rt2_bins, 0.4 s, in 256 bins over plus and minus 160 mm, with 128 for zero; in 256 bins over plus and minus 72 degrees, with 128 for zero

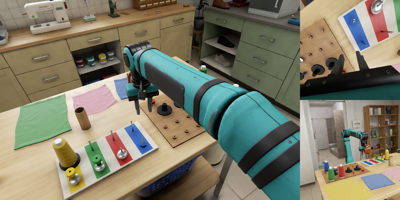R 476 -126 107, 0 1 -100, 48 88 1, 37. Camera 68 211 579, 58 -53 -63, -71 -71 -6

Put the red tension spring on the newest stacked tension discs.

0 152 43 120 128 128 128 170
